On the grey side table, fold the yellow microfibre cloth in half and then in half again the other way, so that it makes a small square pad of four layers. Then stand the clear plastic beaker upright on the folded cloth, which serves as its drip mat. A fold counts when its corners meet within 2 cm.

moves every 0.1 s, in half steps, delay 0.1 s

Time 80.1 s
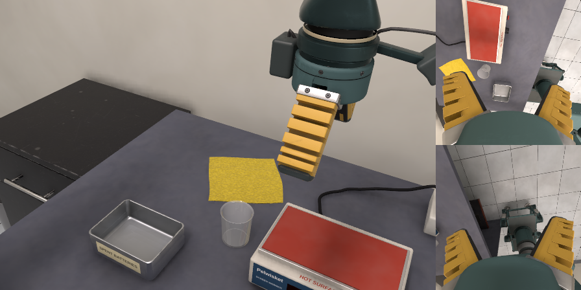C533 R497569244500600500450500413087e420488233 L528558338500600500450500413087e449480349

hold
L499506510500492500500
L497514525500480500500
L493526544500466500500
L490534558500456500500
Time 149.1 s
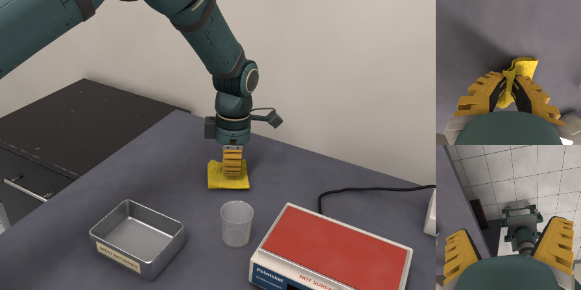C533 R497569244500600500450500414087e420488233 L510628422500600492499492400009e472521379

L500510508
hold
L501498501
hold
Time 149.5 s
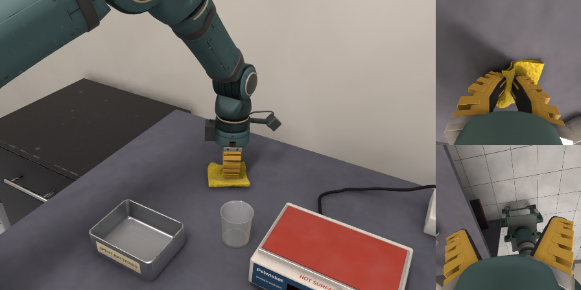C533 R497569245500600500450500414087e420488233 L510630424500600491499491400009e473523380

hold
L500500500500500500509
hold
hold
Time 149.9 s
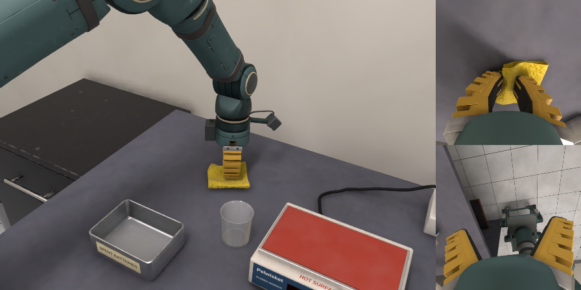C533 R497569244500600500450500414087e420488233 L510630424500600492499492400025e473523380

hold
L500500500500500500494
hold
L500502500500500500492
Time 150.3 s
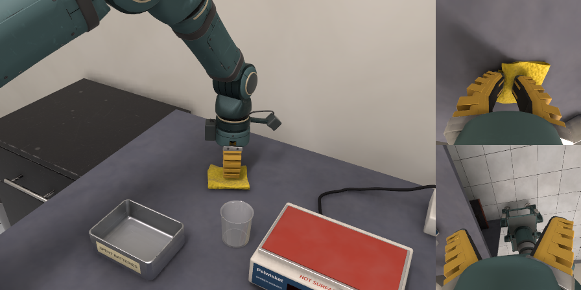C533 R497569244500600500450500414087e420488233 L510630424500600492499492400015e473523380

L500502500500500500492
L500502500
L500502500
hold
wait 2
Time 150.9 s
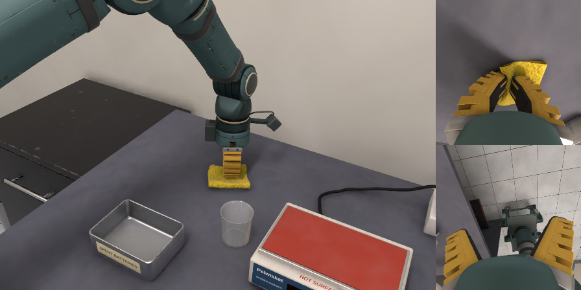C533 R497569244500600500450500414087e420488233 L510630424500600492499492400007e473523380

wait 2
L499490499
L499480496
L500474492503500500500
L500472489
L500470480506500500500
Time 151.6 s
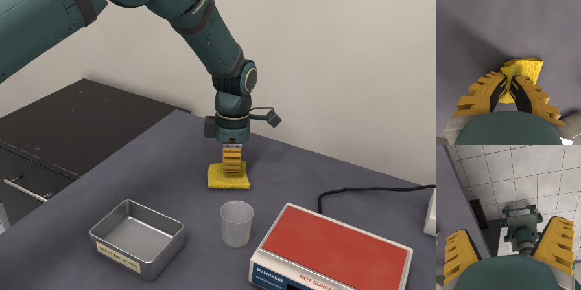C533 R497569244500600500450500414087e420488233 L510626423500600493499493400006e472519378

L500466472508500500500
L500466466508500500500
L500466469508500500500
L500466466
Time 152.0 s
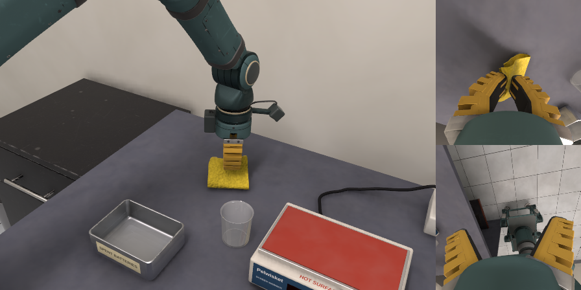C533 R497569244500600500450500414087e420488233 L510619417500600498499498400006e471510372

L498460462
L500456460
L501454465
L501450473
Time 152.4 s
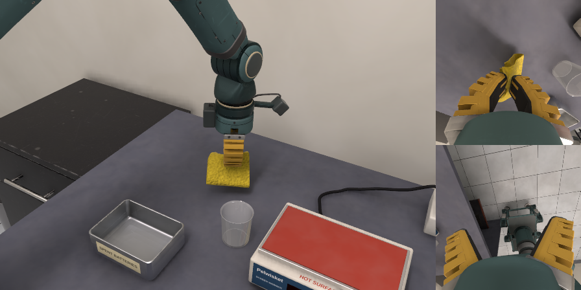C533 R497569244500600500450500414087e420488233 L510611409500600500499500400006e467501366

L500446480
L499452487
L500464492
L500480494
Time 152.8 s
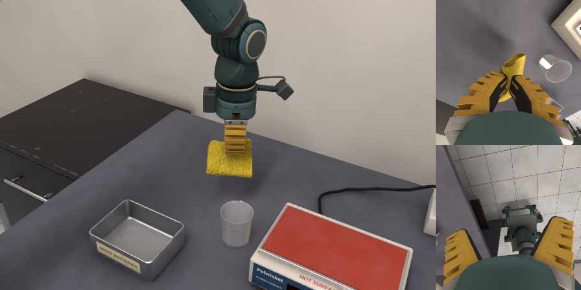C533 R497569244500600500450500414087e420488233 L510600405500600500499500400006e463495363

hold
hold
hold
L500502503
L501514507
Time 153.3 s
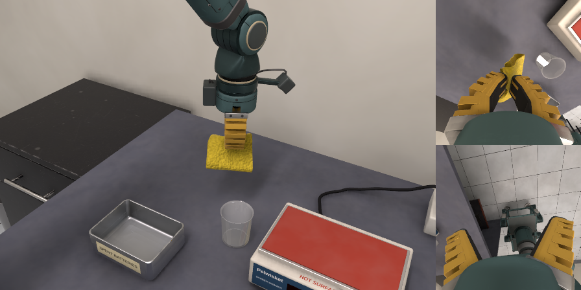C533 R497569244500600500450500414087e420488233 L510599405500600499499499400006e462495363

L501532513
L500552520
L500566525
L500568528
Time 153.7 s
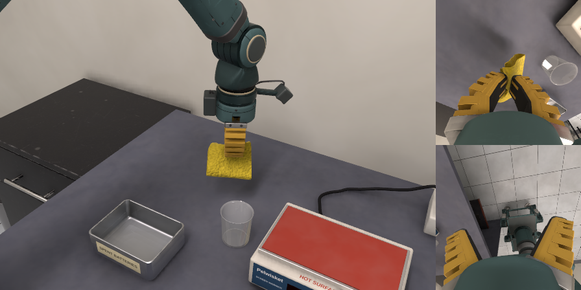C533 R497569244500600500450500414087e420488233 L510609409500600499499499400006e467501366

L500566528
L502554530
L500544531
L500536531501500499500
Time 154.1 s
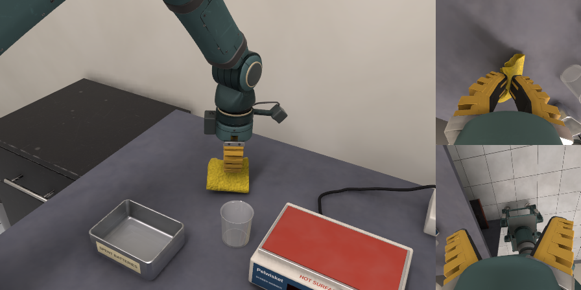C533 R497569244500600500450500414087e420488233 L510620415500600499499499400006e471511372

L500534531
L500534531
L500532528
L500526523
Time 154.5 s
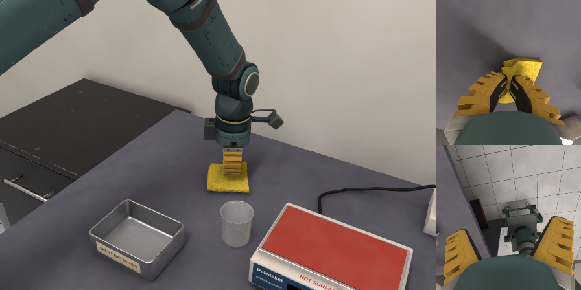C533 R497569244500600500450500414087e420488233 L510627421500600500499500400006e473518376

L500520517500500500520
hold
L500498503500500500532
L500490500
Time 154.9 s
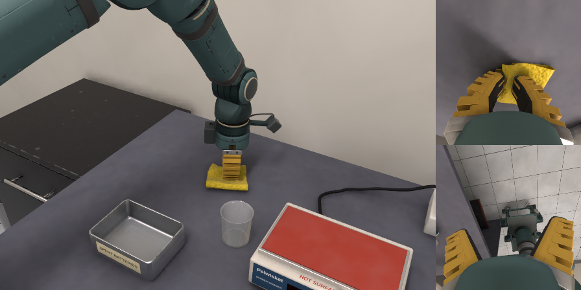C533 R497569245500600500450500414087e420488233 L510630424500600500499500400037e473520378

L500486500500500500506
L501482504
L501478507
L500476508
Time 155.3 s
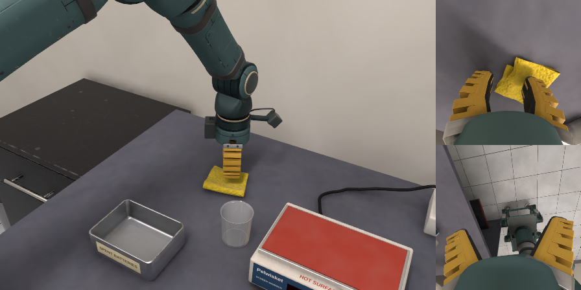C533 R497569244500600500450500414087e420488233 L510627424500600500499500400045e473519377

L500480506
L500488503
hold
hold
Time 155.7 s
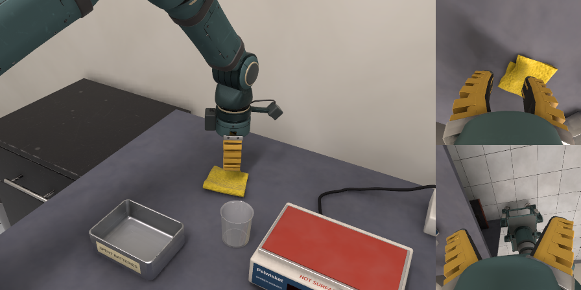C533 R497569244500600500450500414087e420488233 L510623425500600500499500400045e472517377

hold
L494504497500508500482
L487506496497516500500
L479508496493524501500
L476510496490530501500e490500510
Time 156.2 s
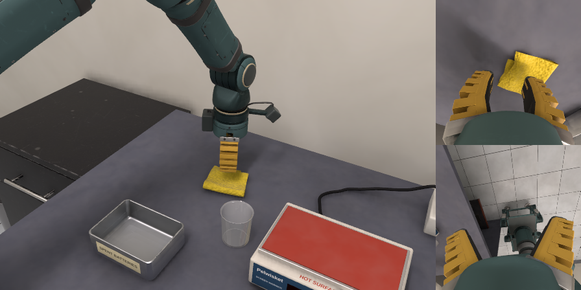C533 R497569244500600500450500414087e420488233 L508624424499600497489497401034e470517378

L476510493492530500500e492502511
L480512494493526501500
L486514497496518501500
L493520499
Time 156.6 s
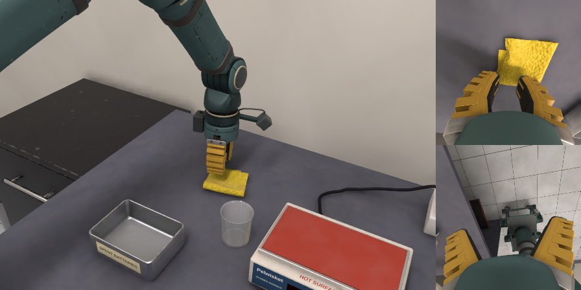C533 R497569244500600500450500414087e419488233 L504627423498600493471492405029e469517380

L497524500500502500500
L500524500
L501514501
hold
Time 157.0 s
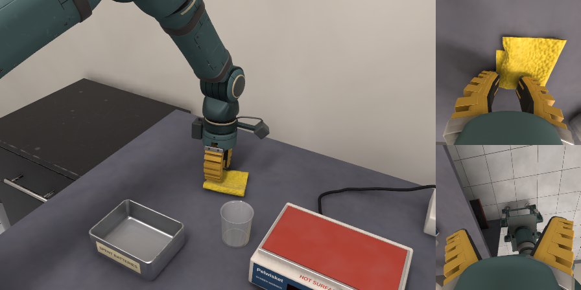C533 R497569244500600500450500414087e419488233 L503631423498600493470492405028e470520382

L500506500500500500493
hold
hold
hold
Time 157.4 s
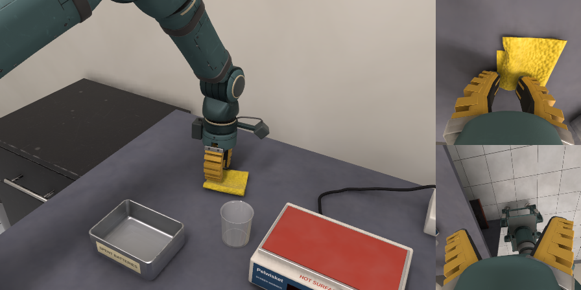C533 R497569244500600500450500414087e419488233 L503631424498600493470493405027e470520382

hold
L500504497
L500504497499500501493
hold
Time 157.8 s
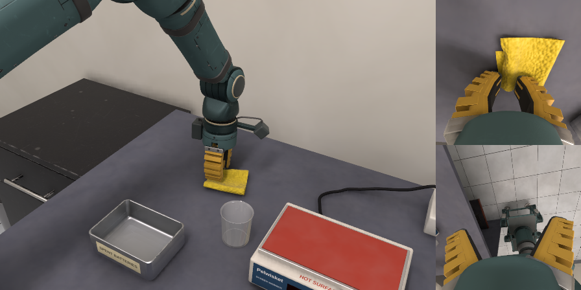C533 R497569244500600500450500414087e419488233 L503631423498600493470493405019e470520382

hold
hold
L500504500500500500493
hold
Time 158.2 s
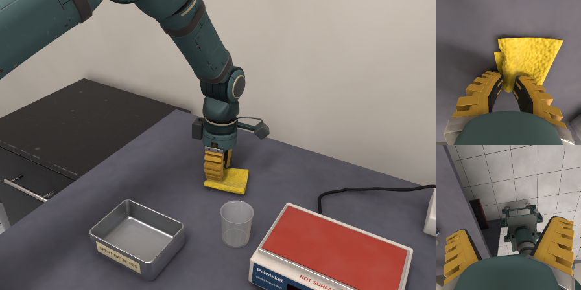C533 R497569244500600500450500414087e419488233 L503631424497600493470492405014e470520382

hold
hold
L501504499500500500493
L500506497500500500493
hold
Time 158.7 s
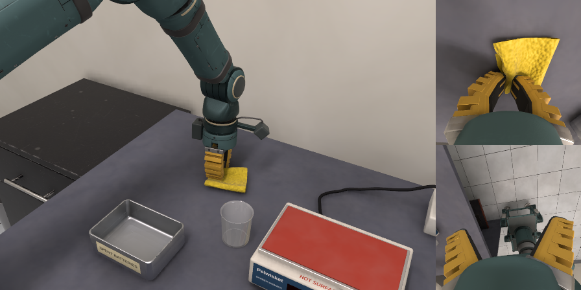C533 R497569244500600500450500414087e419488233 L503631424498600493470492405007e470520382

hold
hold
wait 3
L500498500
L499490499
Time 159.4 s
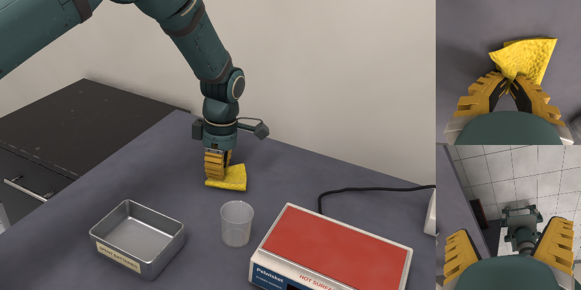C533 R497569244500600500450500414087e419488233 L503631423498600493470492405007e470520382

L500482497
L500478494501500499500
L497474492506500497500
L496474490508500497500
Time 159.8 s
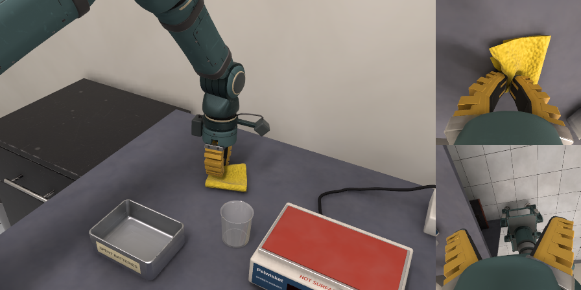C533 R497569244500600500450500414087e419488233 L503628423498600494470493405006e468516380

L497474489508500497500
L497478489507500499500
L497486494
L500494497503500500500
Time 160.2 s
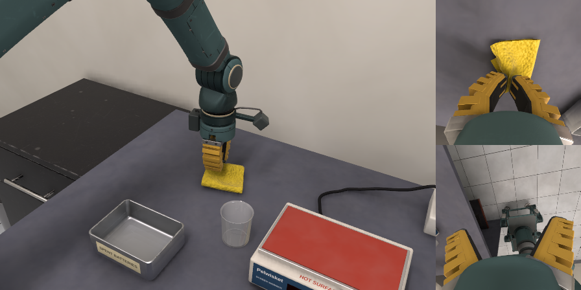C533 R497569244500600500450500414087e419488233 L503623420500600499470499405006e467511377

hold
L500500500
hold
hold
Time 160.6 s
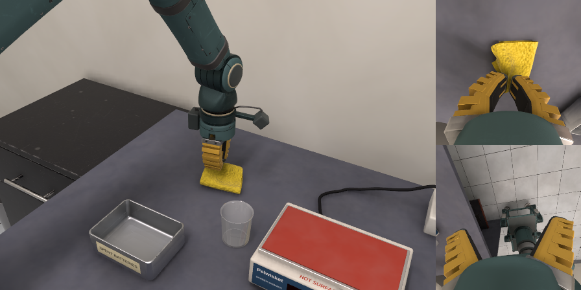C533 R497569244500600500450500414087e419488233 L502622420500600500470500405006e467510376

L497492492
L496482484
L493474479
L493470476
L491466475
